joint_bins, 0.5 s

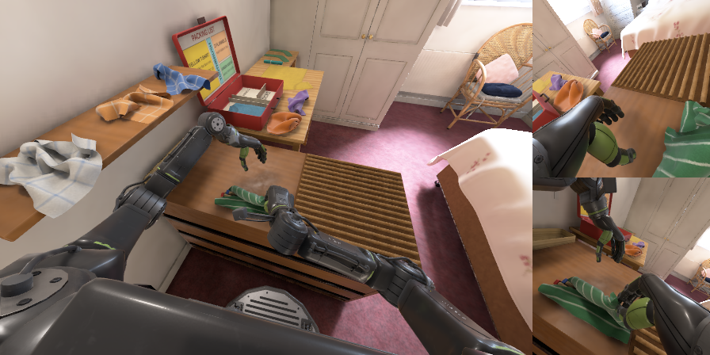R joints 36 12 -72 122 -8 -92 80, 393 76 812, 24 29 -93, 97 0 25, 0, tips 15 47 121, 21 58 126, 4 54 124, -13 51 122, -27 53 109. L joints 46 30 -31 80 68 -77 -16, 560 161 815, -14 -16 -98, -72 69 -1, 60, tips 15 -9 125, 21 -84 125, 3 -85 125, -13 -84 122, -28 -87 109. Torso joints 344. Base. Head 12 50. Camera 98 17 1309, 63 13 -77, 21 -98 0

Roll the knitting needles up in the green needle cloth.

114 125 89 120 66 124 149 0 128 128 128 128 128 128 128 128 128 128 128 128 128 128 128 119 131 129 141 122 132 141 160 128 128 128 128 128 128 128 128 128 128 128 128 128 128 128 128 128 128 128 128 128
